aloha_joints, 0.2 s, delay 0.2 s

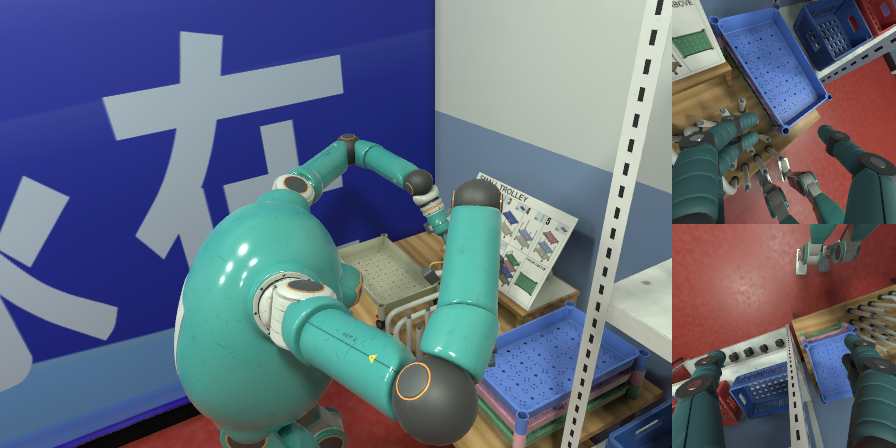R joints 94 91 -39 125 119 -108 -25, 342 -277 1100, 0 0 -100, 0 100 0, 126, tips 0 -75 146, 12 74 147, -12 74 147. L joints 85 79 -64 126 -100 52 -35, 480 131 947, 35 -45 -82, -34 -88 33, 66, tips 0 47 146, 12 -36 147, -12 -36 147. Torso joints 441. Base. Camera 87 -877 1660, 7 88 -48, 99 -13 -10
[1.475, 1.372, -1.123, 2.191, -1.739, 0.914, -0.612, 0.52, 0.000, 0.047, 0.146, 0.012, -0.036, 0.147, -0.012, -0.036, 0.147, 1.635, 1.585, -0.679, 2.188, 2.078, -1.884, -0.438, 1.00, 0.000, -0.075, 0.146, 0.012, 0.074, 0.147, -0.012, 0.074, 0.147, 0.441, 0.000, 0.000, 0.000]

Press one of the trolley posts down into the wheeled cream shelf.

[1.172, 1.535, -1.152, 2.321, -1.980, 0.484, -0.822, 0.32, 0.000, 0.030, 0.145, 0.012, -0.025, 0.146, -0.012, -0.025, 0.146, 1.636, 1.583, -0.679, 2.188, 2.078, -1.885, -0.436, 1.00, 0.000, -0.075, 0.146, 0.012, 0.074, 0.147, -0.012, 0.074, 0.147, 0.441, 0.000, 0.000, 0.000]
